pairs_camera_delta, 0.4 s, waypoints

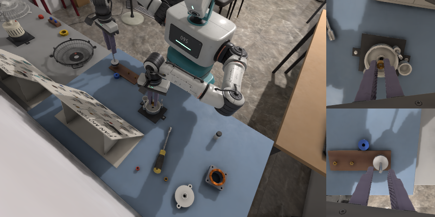R -281 -326 899, -8 52 85, -71 -63 32, 30. L -49 -30 811, -7 51 86, -94 -31 12, 14. Base. Camera 1715, 8 -52 -85

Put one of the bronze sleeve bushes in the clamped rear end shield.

R: position x=+0 y=+3 z=+4 | L: position x=-1 y=+2 z=+5 rotation rx=+0.1 ry=-0.1 rz=+0.1 grip=-14 | base forward=+0 left=+0 turn_left=+0.0
